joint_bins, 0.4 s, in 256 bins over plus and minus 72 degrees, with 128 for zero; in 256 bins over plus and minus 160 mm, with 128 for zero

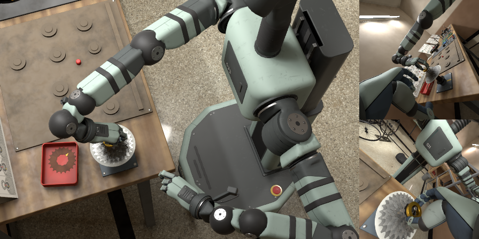R joints 105 -19 34 22 -7 -113 -127, 505 46 1002, 0 0 -100, -98 20 0, 34, tips 13 15 104, 20 61 105, 5 62 105, -9 37 47. L joints 113 100 82 134 37 -23 -93, 388 232 1030, 27 -39 -88, -50 72 -48, 38, tips 13 -5 96, 13 -75 97, 5 -36 62, -8 -34 56. Torso joints 695. Base. Camera 506 592 2453, -13 -35 -93, -95 31 1

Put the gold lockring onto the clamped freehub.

128 128 128 130 127 129 128 61 128 128 128 128 128 128 128 128 128 128 128 128 128 128 128 128 128 128 128 120 128 128 128 128 128 128 128 128 128 128 128 128 128 128 128 128
